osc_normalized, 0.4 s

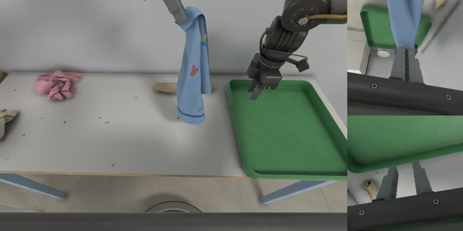R 518 -271 142, 0 0 -100, -100 2 0, 26. L 468 -12 416, 9 -50 -86, 99 -1 11, 3. Base. Head 0 55. Camera 122 0 569, 57 0 -82, 0 -100 0

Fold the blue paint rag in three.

[0.000, 0.000, 0.000, 0.000, 0.000, 0.000, 0.53, -0.035, -0.162, -0.169, 0.004, 0.031, 0.002, 0.93, 0.000, 0.000, 0.000, 0.000, 0.000]
